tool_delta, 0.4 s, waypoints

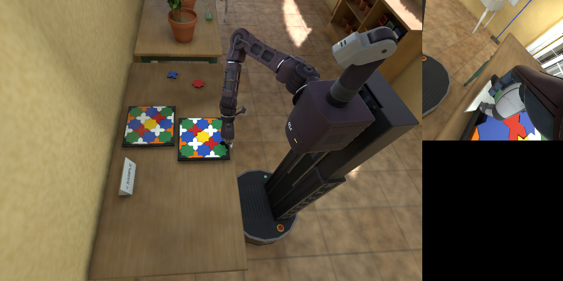R 144 935 586, 0 100 -1, 5 -1 -100, 9, tips 16 24 104, 13 53 105, 6 37 53, -8 35 47, -18 35 43. Base. Camera 979, 5 85 53, 100 -6 0

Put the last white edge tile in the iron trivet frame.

R496500504500500500491t499519494i503482493m500500501r499502500l500499500 B500501500
